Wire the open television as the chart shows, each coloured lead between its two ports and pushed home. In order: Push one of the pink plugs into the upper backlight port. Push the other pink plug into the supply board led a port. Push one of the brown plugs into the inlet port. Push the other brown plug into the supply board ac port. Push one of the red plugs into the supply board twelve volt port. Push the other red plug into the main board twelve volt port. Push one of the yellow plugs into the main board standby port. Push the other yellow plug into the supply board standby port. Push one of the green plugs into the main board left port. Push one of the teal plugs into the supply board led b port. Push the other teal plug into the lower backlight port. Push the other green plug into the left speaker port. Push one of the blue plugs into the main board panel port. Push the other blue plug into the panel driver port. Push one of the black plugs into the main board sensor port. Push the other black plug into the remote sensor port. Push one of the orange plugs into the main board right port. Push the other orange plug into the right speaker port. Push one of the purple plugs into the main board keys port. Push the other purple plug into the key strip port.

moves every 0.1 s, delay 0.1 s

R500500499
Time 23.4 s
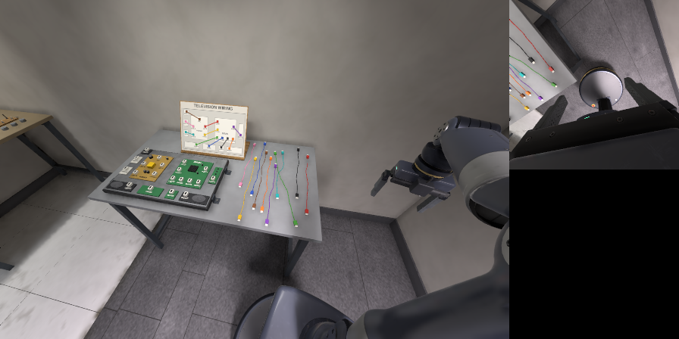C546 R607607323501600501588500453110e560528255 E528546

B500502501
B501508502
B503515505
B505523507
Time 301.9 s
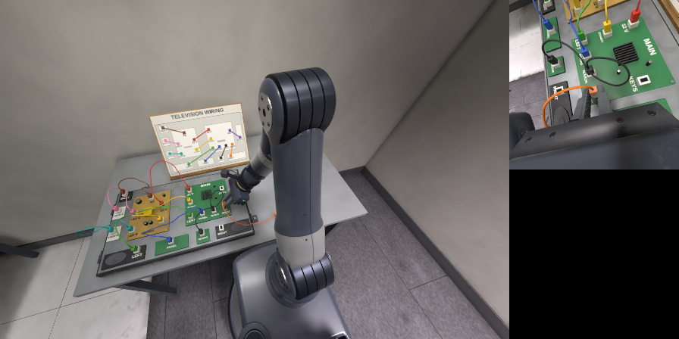C551 R470658334441579485474500597014e517535311 E485551

R501508500
R500507500
hold
hold
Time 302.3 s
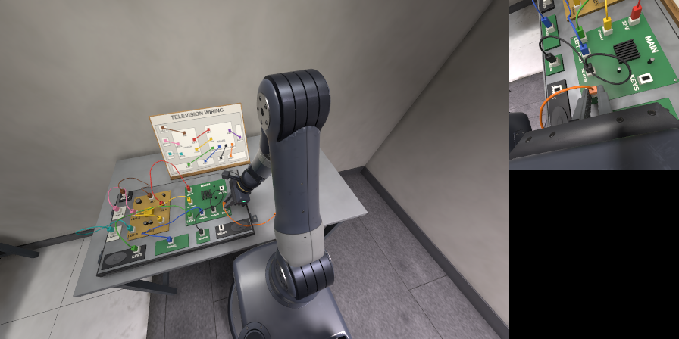C551 R470660335440578484474500597014e516536314 E485551

R499508500
R498511499
R498513499
R497512499
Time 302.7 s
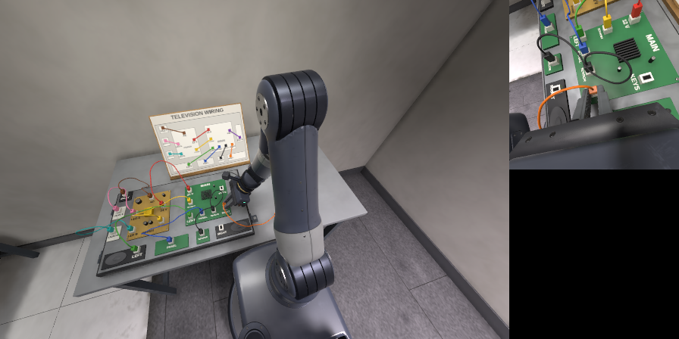C551 R470662335440578484474500597015e515537315 E485551

hold
hold
R499505500
R500500500
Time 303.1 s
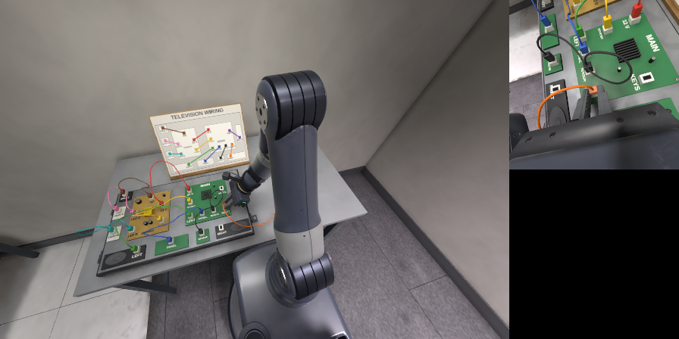C551 R470662335439578484474499597014e515537316 E485551

R501499500
hold
hold
R501499500500500500512
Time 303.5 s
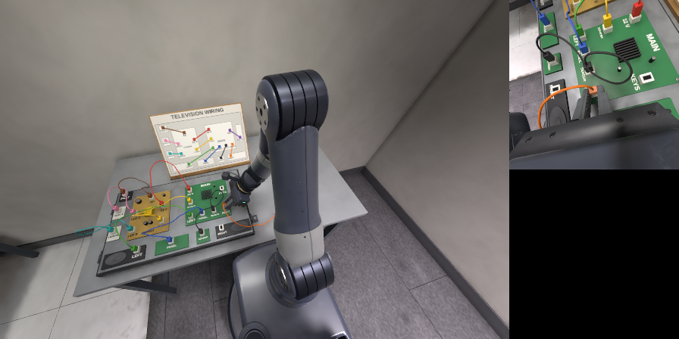C551 R470661334441579485474499597014e516537314 E485551

hold
hold
hold
R504494501
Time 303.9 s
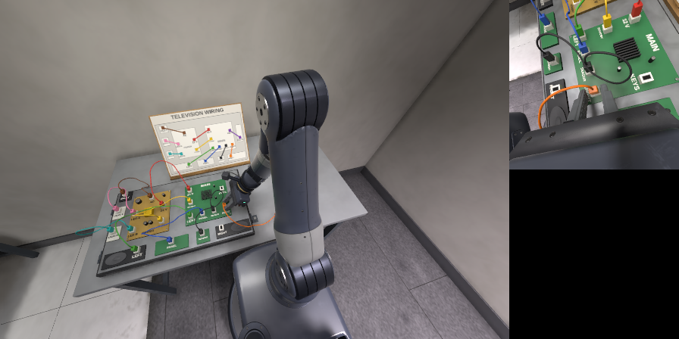C551 R470661334441579485474499597026e516537314 E485551

R511483502
R517473503501499495505
R520468503504497485500
R522471501506495477500
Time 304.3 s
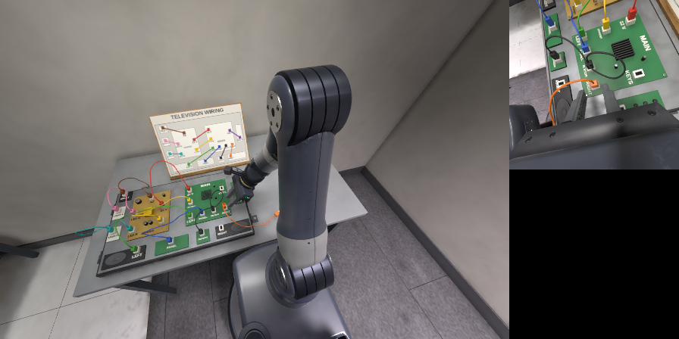C551 R476653336445582485473500596031e519533307 E485551

R525480497508494473500
R527490495509494472500
R528496493510494472500
R530499491511494473500
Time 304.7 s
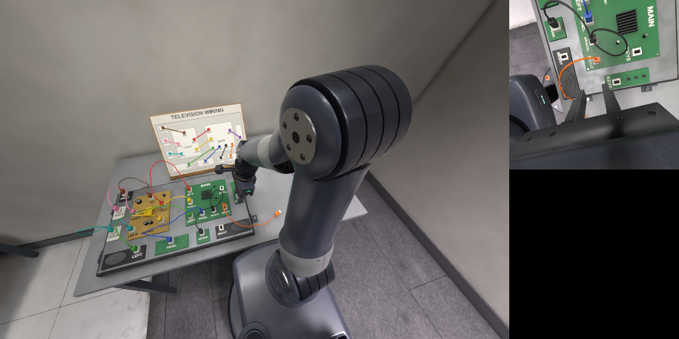C551 R486645335483598494465500594031e522526288 E485551

R530500491511494473500
R530501492511494473500
R530502492512494473500
R530504492513495474500
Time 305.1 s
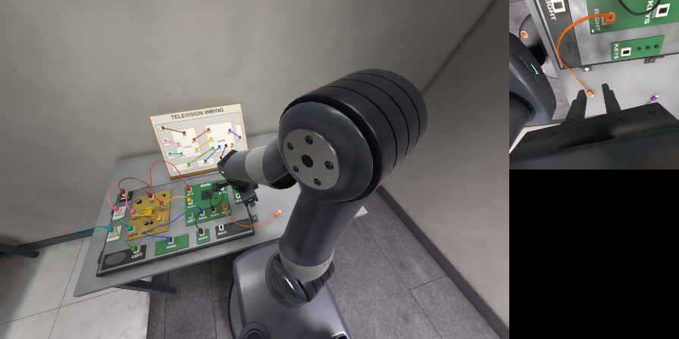C551 R499645330523597511457500590031e522525282 E485551

R529506493514495475500
R525511494514494475500
R519518496514494476500
R514524498512495480500
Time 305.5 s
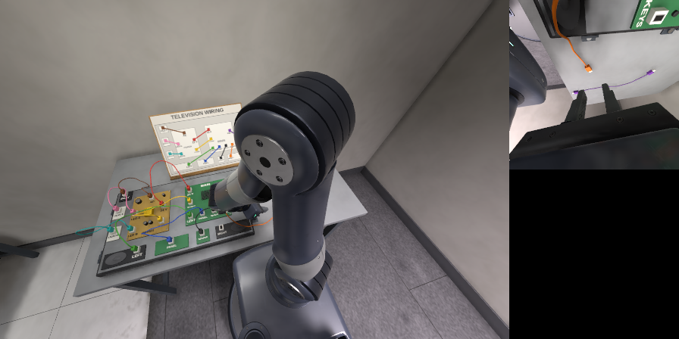C551 R510650327555577532449500586031e511528286 E485551

R511527500508497487500
R509524502505499493500
R507518502
R505510501
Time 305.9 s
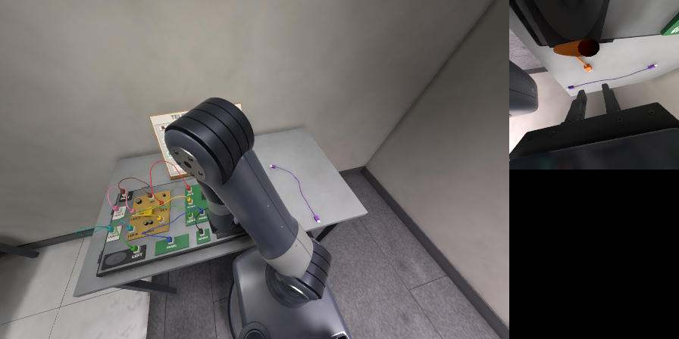C551 R515661327566561543446500584031e487540296 E485551

R503504500
hold
hold
R510509505498497502500
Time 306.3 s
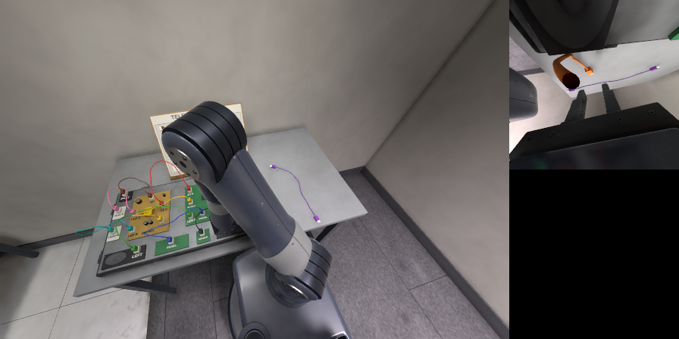C551 R516662328566562542446500584031e484542299 E485551

R519519508497494505500
R521523508496493506500
R518523506495494506500
R514521505496496505500
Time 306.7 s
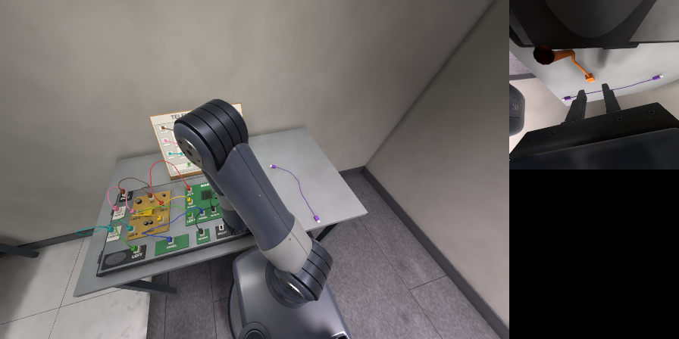C551 R523670331558568544439500580031e484546306 E485551

R509517503
R505512503
R503509502
R502505501
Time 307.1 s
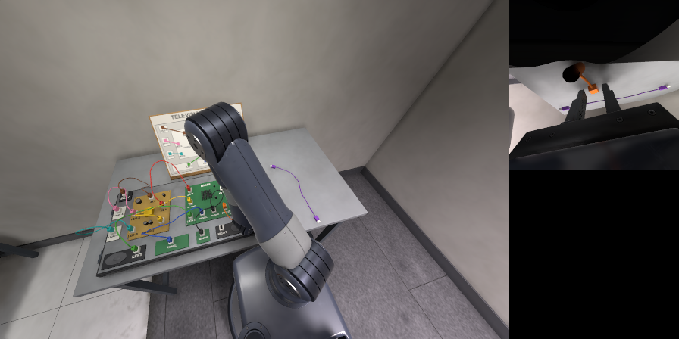C551 R526677332555571544438500578031e483552316 E485551

hold
hold
R502501501500500500468
hold
hold
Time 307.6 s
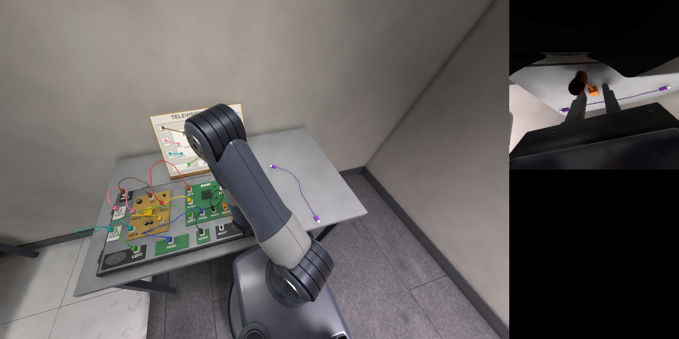C551 R526678332555571544437500578031e483554318 E485551

hold
hold
hold
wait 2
R501490499
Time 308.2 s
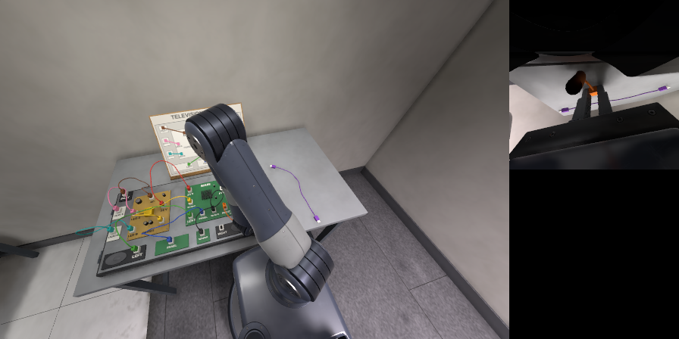C551 R526678333555571545437500578014e483554318 E485551

R500478499
R497467498499501502500
R495461498497501503500
R494461497495502506500
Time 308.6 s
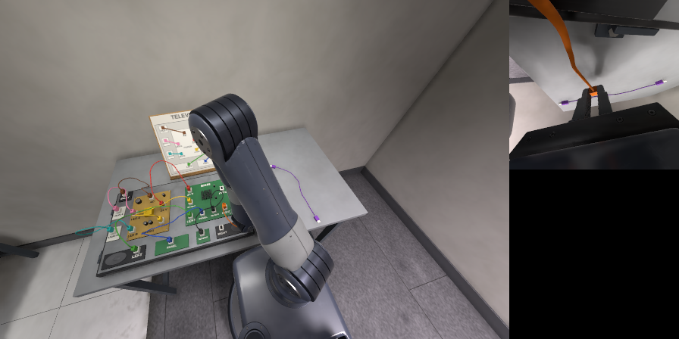C551 R525670332554572544438500578014e491543309 E485551

R493463497493503508500
R492464497492504510500
R492462496490505513500
R489457496489505516500
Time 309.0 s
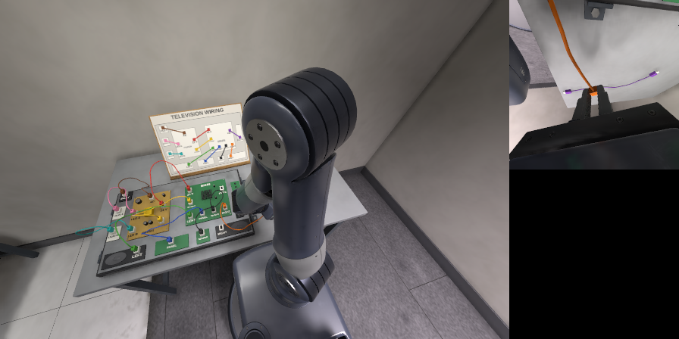C551 R522653331547581534441500581014e516527287 E485551

R484453495488505518500
R474451494486506520500
R462453493486507522500
R449464492486507524500
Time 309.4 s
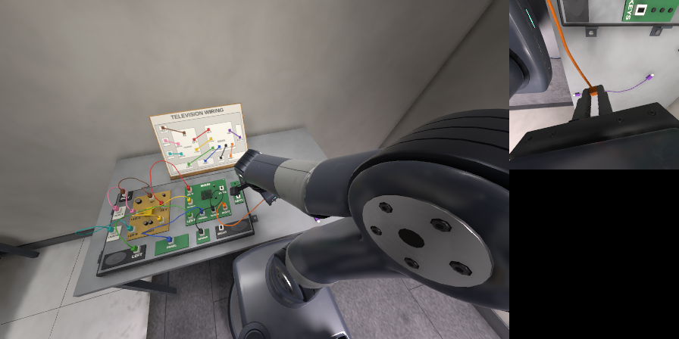C551 R514632329525596515448500586014e535525263 E485551

R440477491486507525500
R435489491487507526500
R435498489487507526500
R449504481488508526500
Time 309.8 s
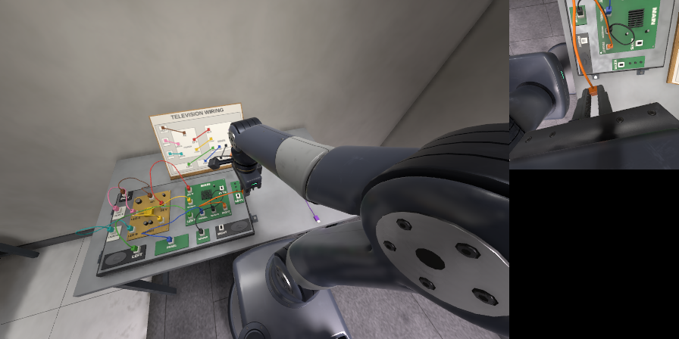C551 R489620325488599496458499591014e535525263 E485551

R466509474490508525500
R482526477491507524500
R492545484492506522500
R493552490493506519500
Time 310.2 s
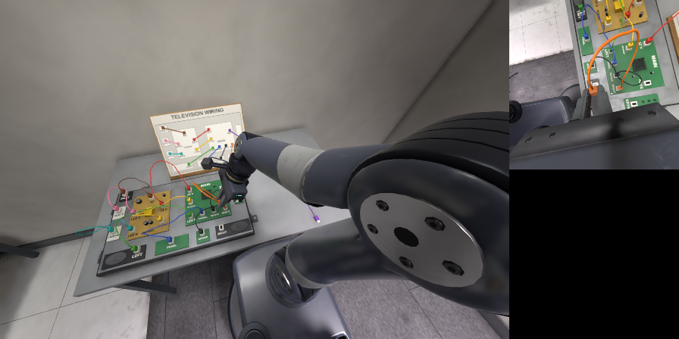C551 R473625316451586484468499595014e533524266 E485551

R491550494495505515500
R493546497498503509500
R495539498499501504500
R498527498500500501500
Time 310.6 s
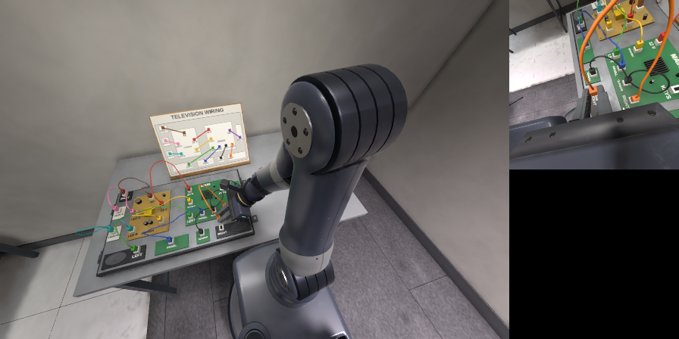C551 R469647313432571482474500597014e522528293 E485551

R500515499
R501506499
hold
hold
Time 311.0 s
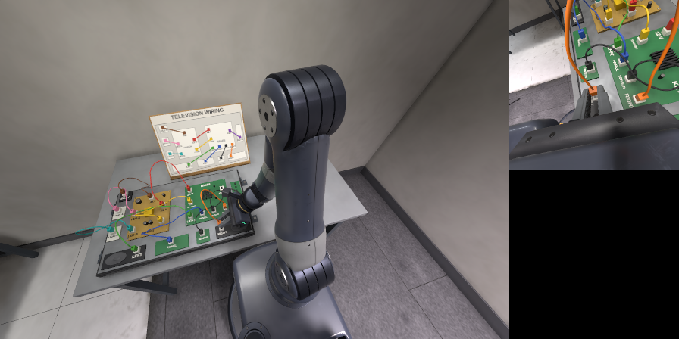C551 R469655313432571482474500597014e517532305 E485551

hold
R500504499
R500509499
R501509499
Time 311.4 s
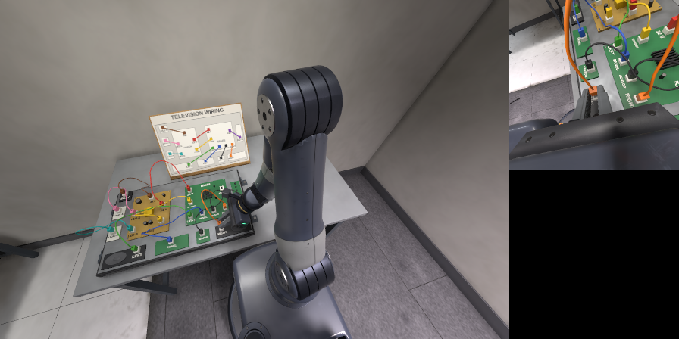C551 R469657313432571482474500597014e516532306 E485551

R501507500
R501508500
R501509500
R500507500
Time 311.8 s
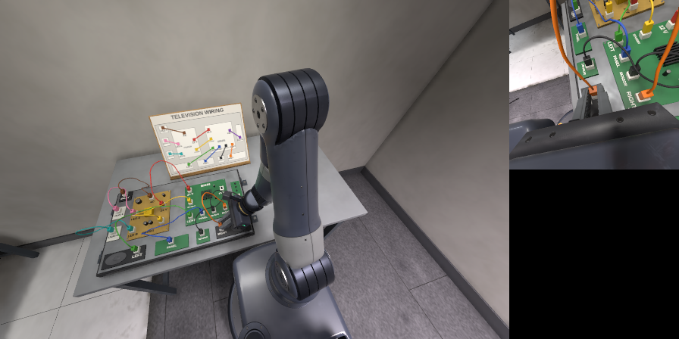C551 R469660313431570482474500597014e514535311 E485551

hold
hold
hold
R499508500
R498512500
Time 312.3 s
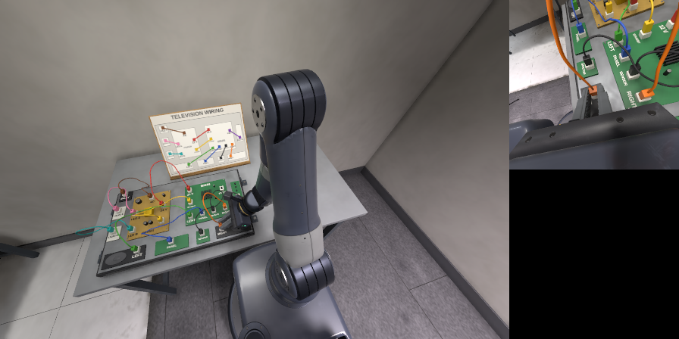C551 R469660313431570482474500597014e514536313 E485551

R497513499
R497512500
hold
R497511500
